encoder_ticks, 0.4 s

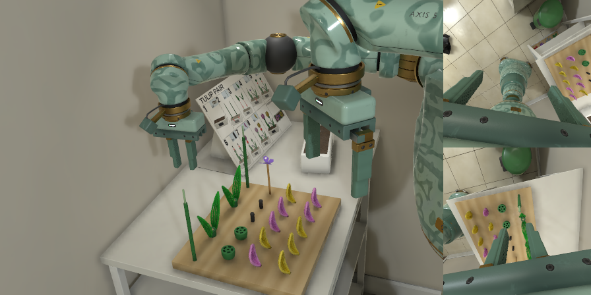R joints 95 39 -86 59 -131 118 -67, 575 -348 305, -2 0 -100, 72 -69 -1, 30. L joints 131 17 -107 83 162 -110 97, 446 64 471, 0 0 -100, 0 -100 0, 110. Torso joints 448. Base. Camera 756 550 817, -26 -85 -47, -94 34 -10
3128,2495,1065,2719,559,3393,1289,30,3534,2239,832,2996,3888,794,3151,110,448,0,0,2048

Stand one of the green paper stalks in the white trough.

3112,2489,1073,2703,557,3374,1318,30,3534,2239,832,2995,3888,794,3150,110,448,0,0,2048
